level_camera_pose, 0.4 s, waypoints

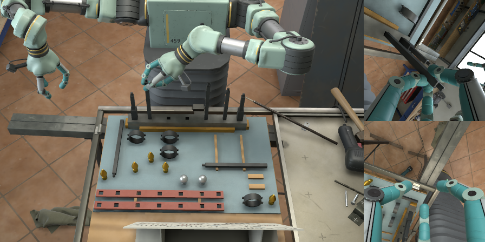R -410 941 915, 0 100 0, 14 0 99, 46, tips 0 -31 147, 27 16 147, -26 15 147. L -107 963 944, -71 69 -14, -23 -42 -88, 11, tips 0 15 145, -8 -5 139, -16 -1 144. Base. Camera 1186, 0 77 64, 100 0 0
R397735479500600500514500599046t500500500i500500500m500500500 L473741486429569486477458412011t500500500i500500500m500500500 B500500500

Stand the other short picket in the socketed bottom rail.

Rt500499500m500501500 L473742486429569486477458412017t500478486i486518483m531510478
